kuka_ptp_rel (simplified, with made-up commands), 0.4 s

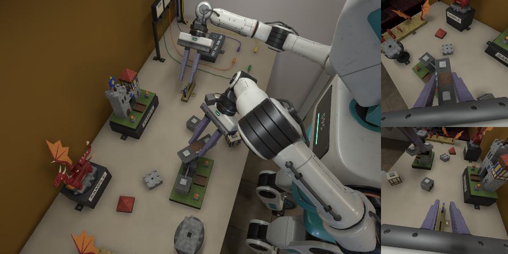R joints 66 38 -43 55 -79 93 -76, 591 -225 951, 4 72 -70, 100 -4 1, 29. L joints 128 -8 -125 97 -74 79 141, 455 56 960, 36 45 -82, 79 -62 0, 44. Torso joints 336. Base. Camera 349 446 1715, 17 -51 -84, -95 -31 0

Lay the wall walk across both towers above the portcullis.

L: PTP_REL {A1 -1.77, A2 0.84, A3 -2.83, A4 -6.78, A5 6.28, A6 5.56, A7 5.02}
L: GRIP(33.6)
